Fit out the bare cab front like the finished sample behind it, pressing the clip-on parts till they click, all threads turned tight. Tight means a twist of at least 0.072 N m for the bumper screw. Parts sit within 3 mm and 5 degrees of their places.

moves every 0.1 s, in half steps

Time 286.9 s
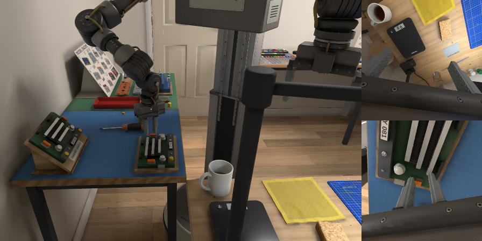C528 R471634473500600500417499445027e420538496 L573560380500600500581500441110e617447388

R434500611e428484601
R432500613e432482613
R432502613e437482622
R432500613e446478631
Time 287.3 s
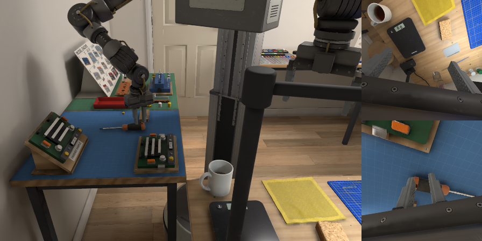C528 R455634498500600500417500445027e406535517 L573560380500600500581500441110e616447388

R434500613e454472639
R437500610e462464641
R434500613e473458646
R434500613e484454642
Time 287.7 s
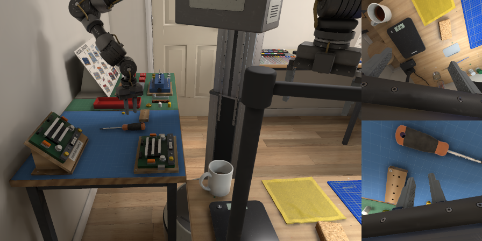C528 R442634521500600500417500445027e398528546 L573560380500600500581500441110e616447388

R435506609e495454633
R435518607e504458619
R446524589e511472587
R461524564e509484554
